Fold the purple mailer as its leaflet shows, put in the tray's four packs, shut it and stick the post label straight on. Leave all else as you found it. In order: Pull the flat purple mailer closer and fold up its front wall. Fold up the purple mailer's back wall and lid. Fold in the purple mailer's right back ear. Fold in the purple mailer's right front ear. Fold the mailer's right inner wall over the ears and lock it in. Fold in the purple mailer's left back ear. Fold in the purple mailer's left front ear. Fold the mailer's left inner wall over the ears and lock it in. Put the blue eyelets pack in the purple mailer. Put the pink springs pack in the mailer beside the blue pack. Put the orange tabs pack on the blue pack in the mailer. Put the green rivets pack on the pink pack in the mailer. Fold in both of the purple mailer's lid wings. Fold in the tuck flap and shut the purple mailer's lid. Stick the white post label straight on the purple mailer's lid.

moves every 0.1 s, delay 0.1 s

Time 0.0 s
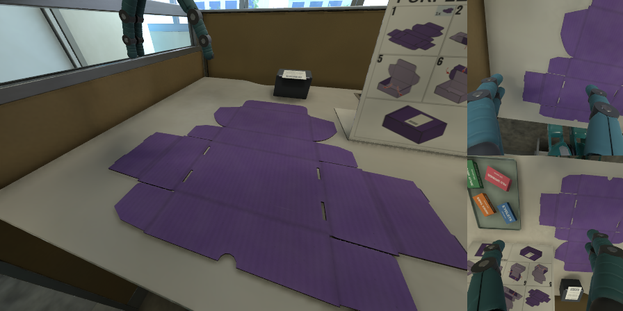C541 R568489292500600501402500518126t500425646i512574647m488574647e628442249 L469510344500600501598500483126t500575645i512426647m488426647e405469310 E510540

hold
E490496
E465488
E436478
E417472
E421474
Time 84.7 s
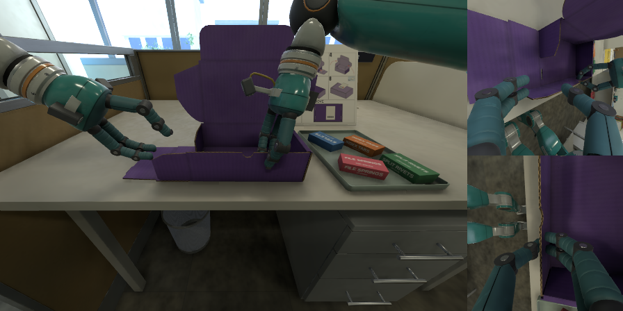C533 R517543319479596480496520598000t500492645i512506646m488506645e592498292 L460534323571567523570429490050t500534645i512467647m488466646e372457269 E500532

L502510461495496499500e496487491
L512513471496496499500e507487510
L521510486498498499500e519482529
L526506496498499499500e530477541
L525504501
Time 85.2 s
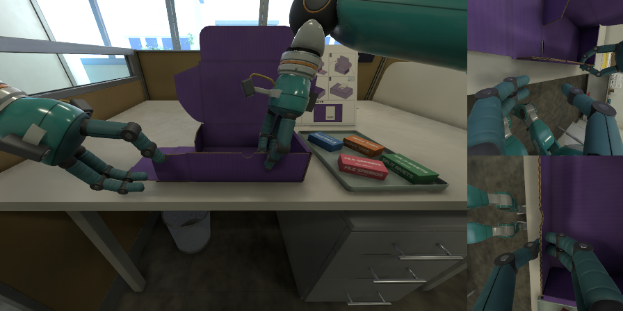C533 R517543319479596480496520598000t500492645i512506646m488506645e592498292 L465539307571566523568427499050t500534645i512467647m488466646e373450268 E500532

L514504507
L505502513
L501501515499502500500
L500500516497505501500
L498500517496506502500
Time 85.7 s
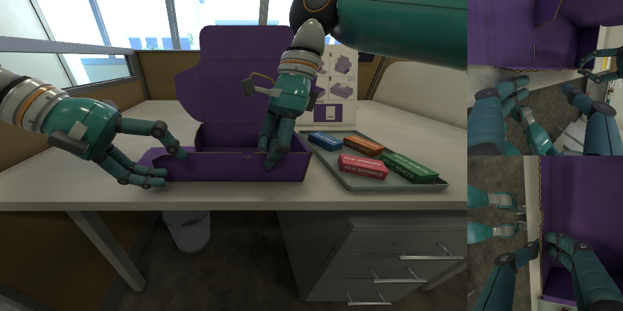C533 R517543319479596480496520598000t500492645i512506646m488506645e592498292 L471540312571567521569427499050t500534645i512467647m488466646e380449278 E500532

L501499519499508502500
L508499522502509501500
L516499524503507500500
L522499524504505500500
Rt500524485m500485493 L527499522502503501500
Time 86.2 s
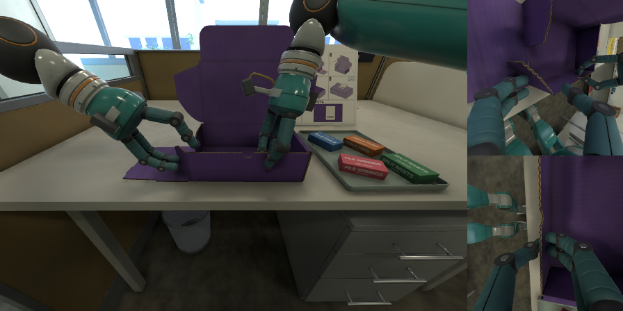C533 R517543319479596480496520598000t500492645i512506646m488506645e592498292 L475539323572569511570429489051t500534645i512466647m488466646e379461279 E500532

L529498520498502501500
L527498510495503500500
L524500498493503499500m500502500
L519501490493502500500
L515502487494502500500m500503500
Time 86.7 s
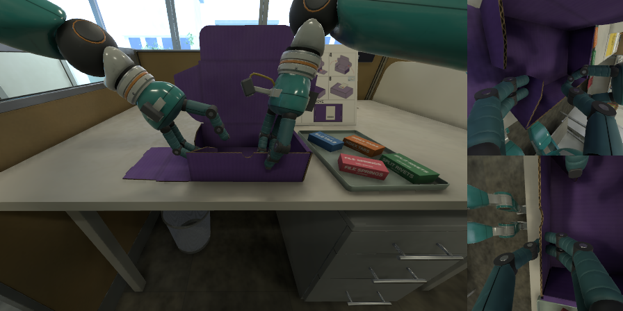C533 R517543319479596480496520598000t500492644i512506646m488506645e592498292 L489539328572569502569429490051t500534645i512467647m488465646e391464290 E500532

L510501487
L506501487m500503500
L503500491
hold
L498501505m500504500
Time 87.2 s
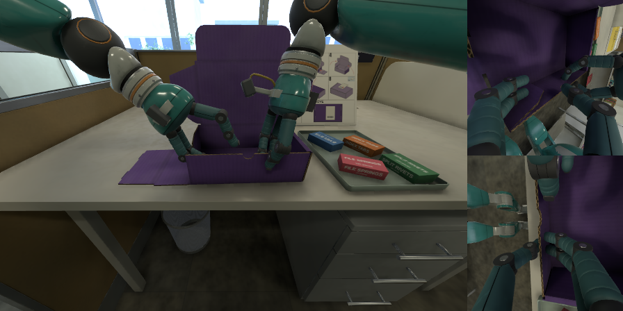C533 R517543319479596479496520598000t500491645i512505645m488506645e592498292 L493539322572570499569428492051t500534645i512467647m488465647e393463292 E500532

L494501514500500500500
L486500518504498500500
L477499518508496500500
L465499508506496502500m500501500
L455498498501497504500m500499500
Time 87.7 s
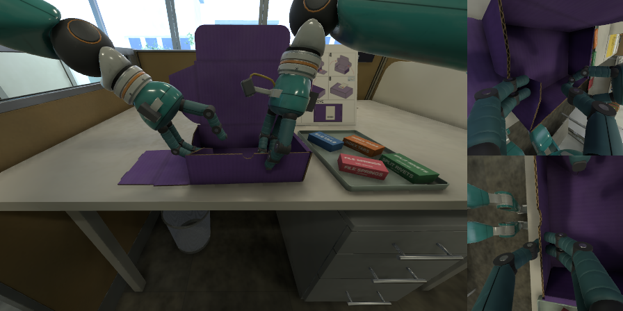C533 R517543319479596479496520598000t500491644i512505645m488506645e592498292 L485538329571570506570429489049t500534645i512467647m488469647e389464289 E500532

L450495496500500504500m500498500e474487474
L450492496501502504500
L450495497502504503500
L453499498503506501500
L469500500
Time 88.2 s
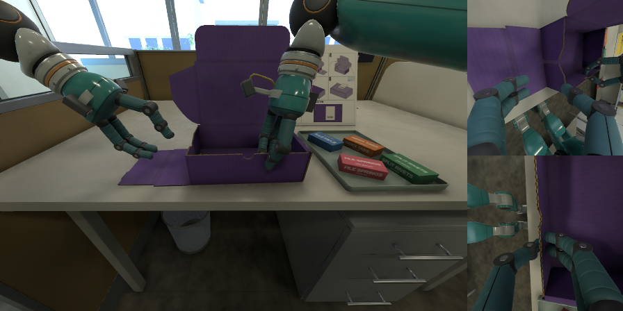C533 R517543319479596480496520598000t500491644i512505645m488506645e592498292 L458536327567574507574435485050t500534645i512467647m488467647e376459275 E500532

L489501500501502500500
hold
hold
hold
L500500501
L500500502
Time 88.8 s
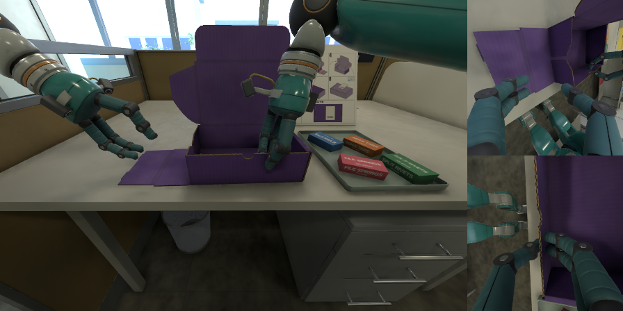C533 R517543319479596479496520598000t500491644i512505645m488506645e592498292 L452536327567574506574435482050t500534645i512467647m488467647e373460270 E500532

hold
hold
hold
L485505496495496504500
R500505500 L470510492491493507500
R501499500500500501500 L466510491491492508500
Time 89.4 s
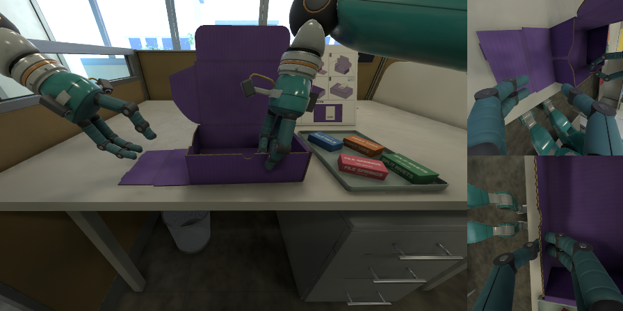C533 R517543319479596479496520598000t500491644i512505645m488506645e592498292 L450537326565576505576436485050t500534645i512467647m488467647e372459270 E500532

R501493500500500502500 L471510492492493507500
R502488500499500503500 L485511495495496504500
R503487500499500504500 L497514498
R502490500500500504500 L504515499
R501494500 L506514500e504503507
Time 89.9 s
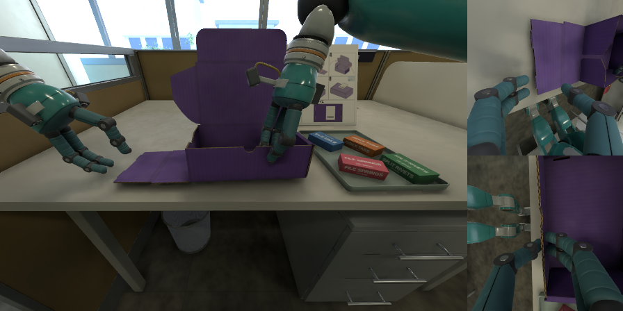C533 R518539319475595479495520598000t500492644i512506646m488506646e594497292 L438543323557582502582443500050t500534645i512467647m488467647e371458267 E500532

R500497500499500501500 L507510501
L509505501
R500501500 L513503500
L518501501
L519500501
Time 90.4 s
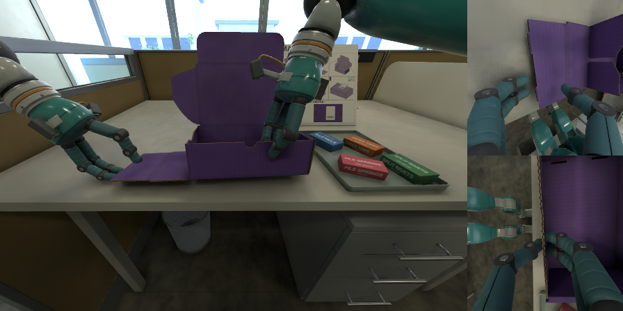C533 R518537319474594479495521598000t500492644i512506646m488506646e595496291 L443548323557582502582443500050t500534645i512467647m488467647e373460270 E500532

R500502500 L517499501
R499506500500501499500 L511498500
R498511499500500497500 L504496500500499500500
R497514499500500496500 L501493504499498500500
R497515500500500496500 L502488507498497500500
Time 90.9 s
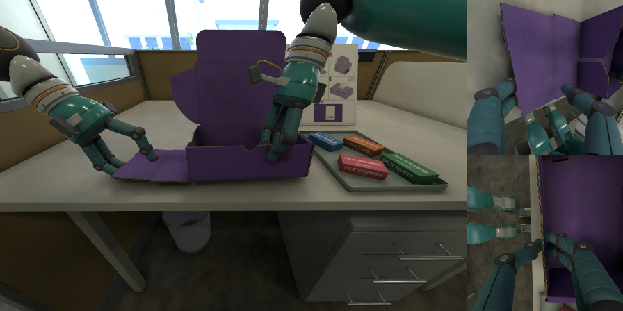C533 R518539319476595479495521598000t500492644i512506646m488506646e594497291 L450547323557582503582443500050t500534645i512467647m488467647e375460274 E500532

R498512501 L505480507
R500508500500500499500 L508473505
L512471504501501500500
L515472503503504500500
L518474500507510500500e505488504
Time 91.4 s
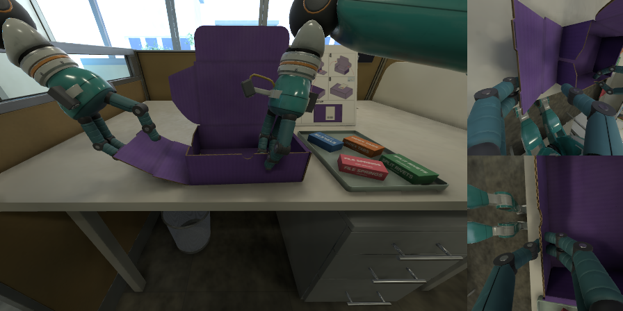C533 R517543319479596480496520598000t500492644i512505646m488506646e592498292 L454535326557582503582443503051t500534645i512466647m488466647e376455274 E500532

L521477497511516500500
L519483495513520501500i500502500
L516489494514522501500
L514492493515522500500i500503500
L513493492515522500500
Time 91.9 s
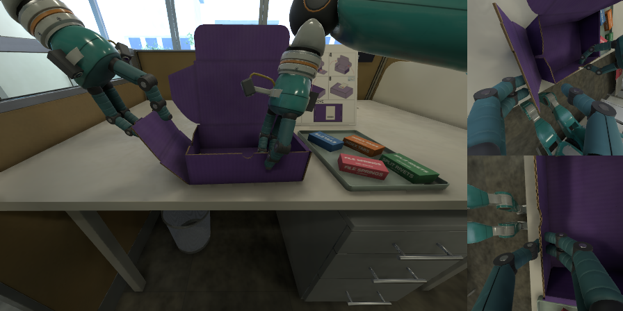C533 R517543319479596480496520598000t500492644i512505646m488506645e592498292 L463524324557582503578447467051t500534645i512465647m488467647e378451276 E500532

L512495493518526501500
L512498493521531501500i500504499e502501503
L511500493522533500500e501502502
L510500494522532500500
L509502496521531500500
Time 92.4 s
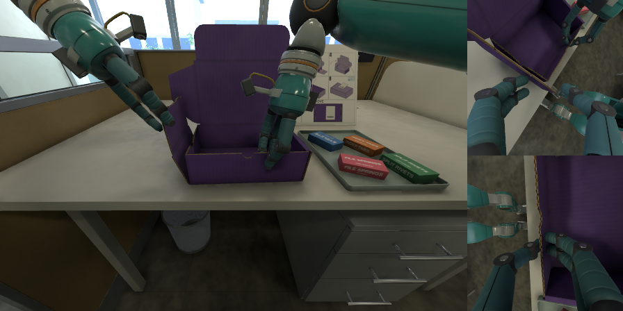C533 R517543319479596480496520598000t500492644i512505646m488506645e592498292 L470522320557582503547470417051t500534645i512467646m488467647e379452277 E500532

L508504498520529501500
L507505500520528501500
L507505501520529501500
L506507504519528500500e503506505
L505508507519528500500
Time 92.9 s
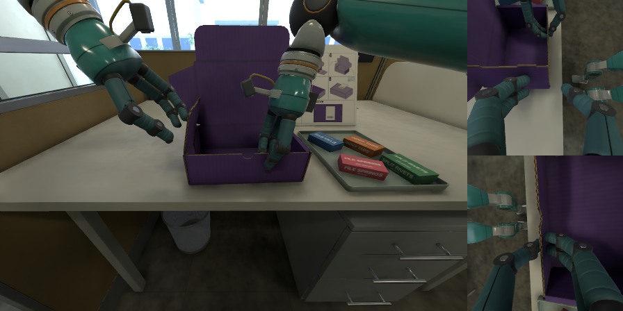C533 R517543319479596480496520598000t500492644i512505646m488506645e592498292 L474524319557582503494508400050t500534645i512468646m488467647e380456279 E500532

L504508508519529501500i500500501
L504508509519528501500i500499501
L504509511520528501500
L504511513520529501500i500498501
L504511515520529501500i500497501e509511509
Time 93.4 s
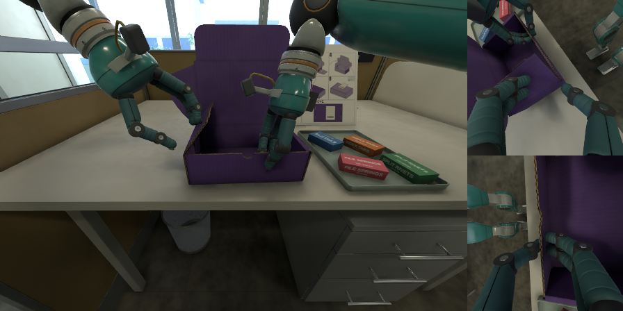C533 R517543319479596480496520598000t500492644i512505646m488506645e592498292 L476528323557582503446541426049t500534645i512470646m488467647e382461282 E500532

L504512515519527501500e509510508
L503511515517524501500i500497501e508511507
L503511514514521501500i500497500e508511507
L503512513513519501500i500499500
L503511514512517503500
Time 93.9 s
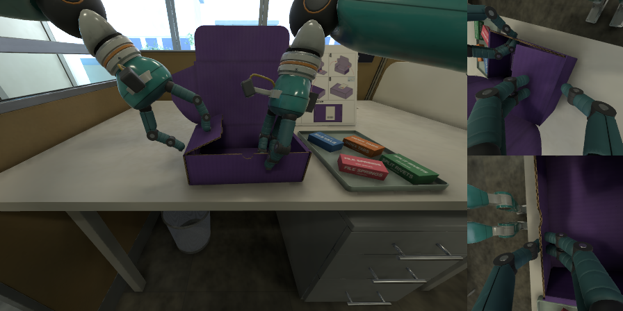C533 R517543319479596480496520598000t500492644i512505646m488506645e592498292 L478534331557582502421556476050t500534645i512467647m488468646e386467286 E500532

L505511512506511513500i500501500
L507509511500504525500m500499500
L507509511499501533500
L506509510499500535500i500501499e562480532
L503505506500499524500
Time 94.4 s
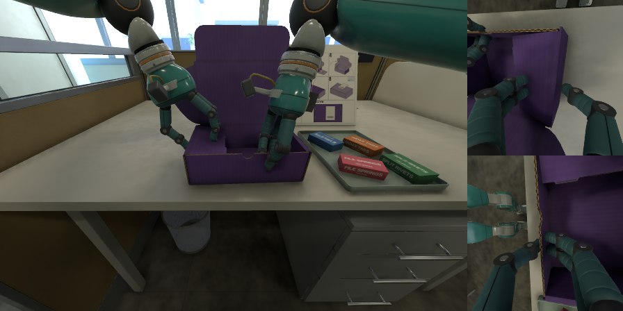C533 R517543319479596480496520598000t500492644i512505646m488506645e592498292 L480539337529596501404529497051t500534645i512466647m488466646e402465297 E500532

Lm500501500
Li500502500
hold
Li500503500
L500502501t500496500i500501500m500501500
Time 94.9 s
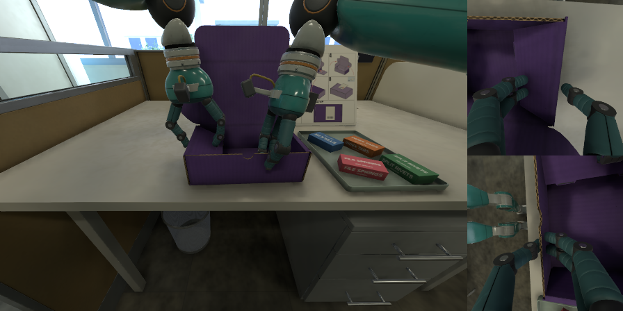C533 R517543319479596480496520598000t500492644i512505646m488506645e592498292 L480541338509600501400509496052t500534645i512465646m488465647e413462302 E500532

L500504502501499501500t500495500i500499500m500500501
L501507503504499503500t500495500m500499500
L501509503507500505500t500495500m500500499
L500509503510500507500t500495500m500501500
L499508502513500508500t500495500
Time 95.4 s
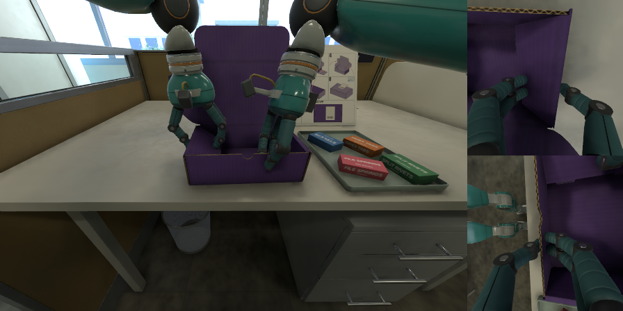C533 R517543319479596480496520598000t500492644i512505646m488506645e592498292 L480543339505600507400505495048t500529646i512464646m488465647e414462303 E500532

L499508502515500509500t500498500
L498509501517500510500t500495499i500505500m500504500
L497508500518501509500m500504499
L496506500518502506500t500495499i500506500m500505499
L497505500518502504500t500496499i500506500m500504499
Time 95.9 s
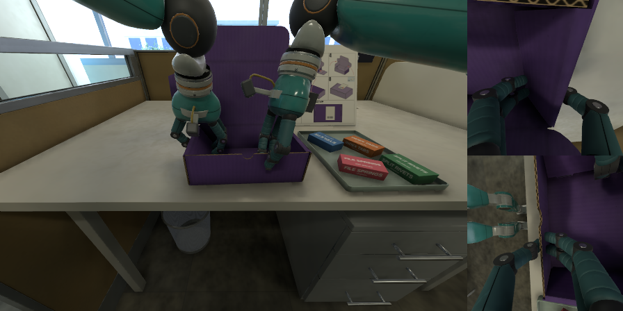C533 R517543319479596480496520598000t500492644i512505646m488506645e592498292 L479547340489593535401491495039t500523645i512465646m488468647e419461304 E500532

L497505500517502503500t500496499m500504500
L497503501516502501500i500505500e503506501
L497502501513502500500t500497500i500505500m500503500
Lm500503500
L500500501502500500500t500498500i500505499
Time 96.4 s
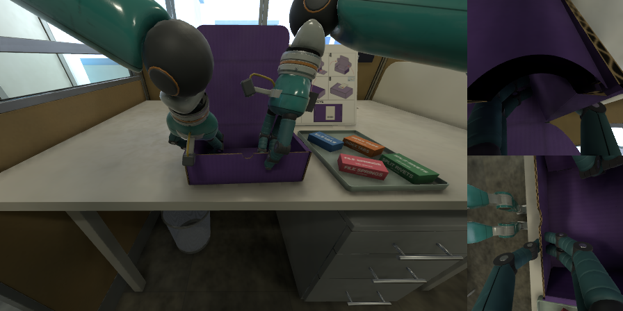C533 R517543319479596480496520598000t500492644i512505646m488506645e592498292 L478548340488578561401489495030t500518644i512469647m488473646e421464305 E500532

L500500501t500497499i500506499m500503499
Lt500496499i500507499m500504499
R500500501500500500500 Lt500495499i500508499
Lt500494499i500508499m500504500
R500501500 Lt500493498i500509499m500504500
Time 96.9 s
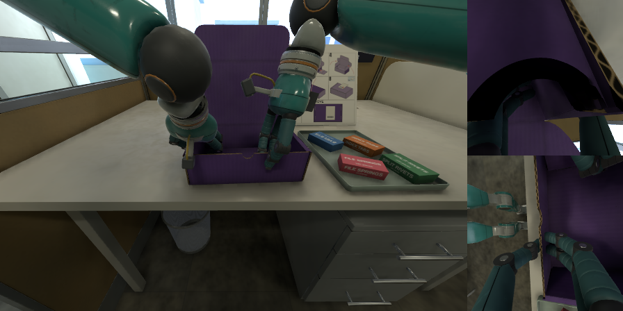C533 R517543319479596480496520598000t500492644i512505646m488506646e592498292 L478548341488577563401489495024t500516644i512471646m488477645e421464305 E500532

Lt500492497i500510498m500505499
Lt500491497i500511498m500506499
R500502499499500500500 L500501500501500500500t500490496i500512497
R500506499498500500500 L500501500502500499500t500489496i500513497m500506498
R500508499 L500501499503501499500t500488495i500513497m500507498
R500508498 L499502499504501500500t500487495i500513497m500507498
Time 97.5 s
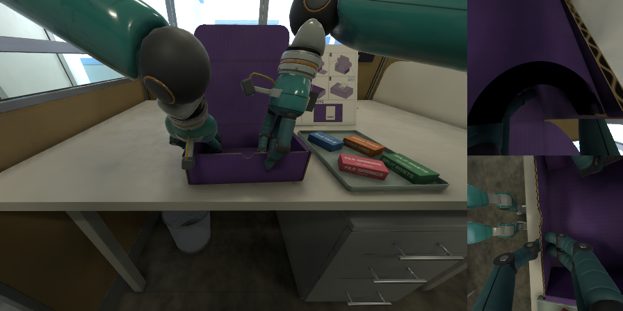C533 R517543319479596480496520598000t500492644i512505646m488506646e592498292 L477548341489576564401490495021t500515644i512473647m488480646e420464304 E500532

R500508498499500499500 L499501500504501500500t500486494i500514496m500508498
L500501500
Lt500485493i500515496m500509497
L500501500
L500501500500500501500t500483493i500516496m500510497
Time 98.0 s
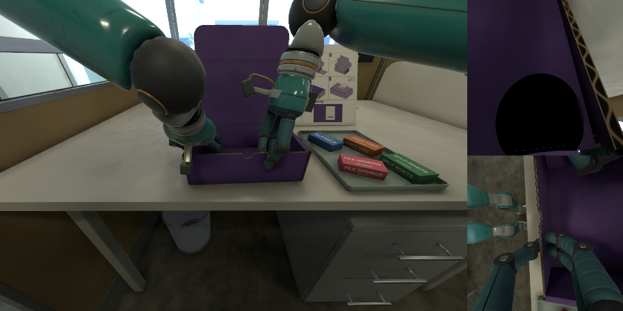C533 R517543319479596479496520598000t500492644i512505645m488506645e591498292 L477548341490573568401490496020t500514644i512473646m488480645e420466304 E500532

Lt500482492i500517495m500511496
hold
Lt500481491i500518495m500512496
hold
Lt500480490i500519495m500513496
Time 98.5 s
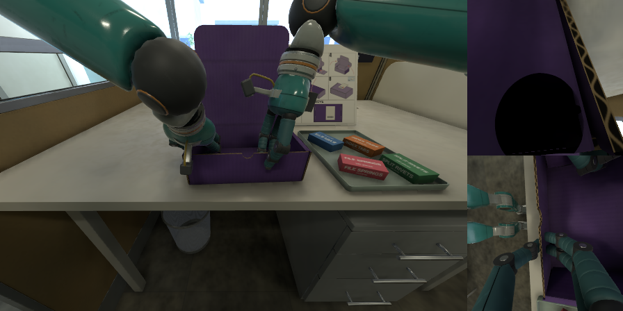C533 R517543319479596479496520598000t500492644i512505645m488506645e591498292 L477548341489573568401490495018t500513644i512475646m488481645e420466304 E500532

Lt500479489m500514495
Lt500478489i500517495m500514495
Lt500478489i500515495m500513495
Lm500513495
Rt500523487i500482491m500482491 Lt500480489
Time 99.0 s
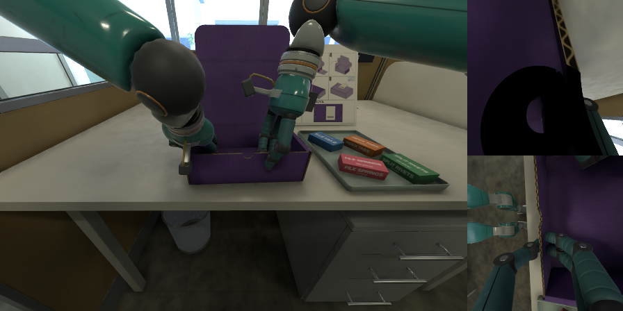C533 R517543319479596479496520598000t500491644i512505645m488506645e592498292 L476548341489573568401489495004t500508643i512485645m488487644e420466304 E500532

L504500499500500494500m500512495
L503500499500500488500
L503499499501501485500m500513495
L503499499501501485500i500509497
L504499499500501487500
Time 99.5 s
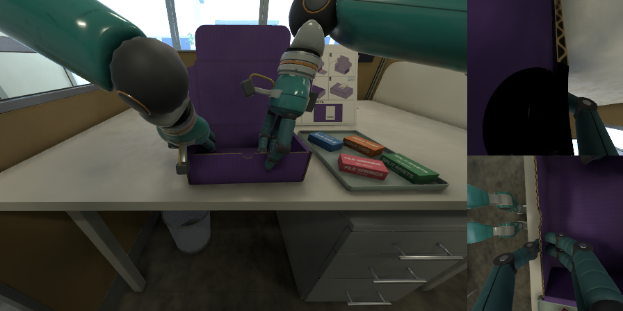C533 R517543319479596479496520598000t500491644i512505645m488506645e592498292 L476548341498573568400502495004t500507643i512486644m488486645e413467302 E500532

L504499499500501490500i500508497m500515493
L504499499500501493500
hold
hold
L505500500505500514500t500483491i500505498m500514494e528499512
